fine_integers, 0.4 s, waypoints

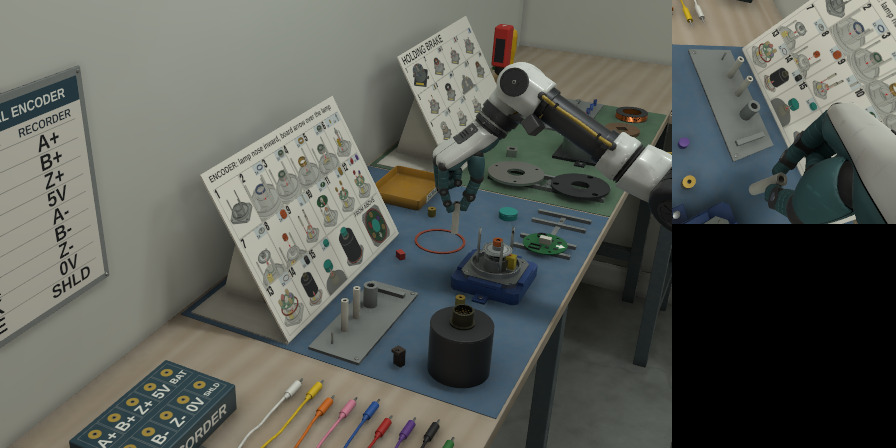R 554 -389 168, 0 -1 -100, 80 60 0, 1, tips 15 34 124, 16 55 125, 7 45 63, -10 42 56, -22 42 51. Base. Camera 150 844 797, 40 -79 -46, -89 -46 0
55392,-38850,16812,14093,28066,-85,125,1488,3391,12405,1612,5546,12534,663,4484,6289,-1039,4202,5619,-2192,4176,5098,0,0,0

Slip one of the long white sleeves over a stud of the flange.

52773,-45036,17088,13592,28318,-77,49,1577,4133,12147,1742,4789,12316,659,4426,6302,-1013,4181,5636,-2133,4116,5103,-1,-3,-1
